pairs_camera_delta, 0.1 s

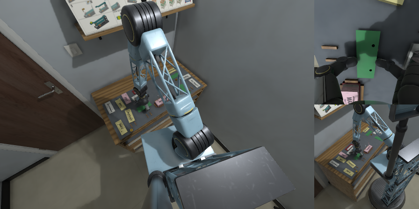R -127 18 1040, 0 50 86, -57 -71 41, 46, tips 0 -36 159, 30 125 157, 0 33 161, -30 125 157. Base. Camera 1736, 0 -50 -86

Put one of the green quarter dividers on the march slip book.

position x=+0 y=+0 z=+0 grip=-15 thumb thumb_x=+0 thumb_y=+1 thumb_z=+1 index index_x=+0 index_y=-7 index_z=+6 middle middle_x=+0 middle_y=-7 middle_z=-3 ring ring_x=+0 ring_y=-7 ring_z=+6 | base forward=+0 left=+0 turn_left=+0.0
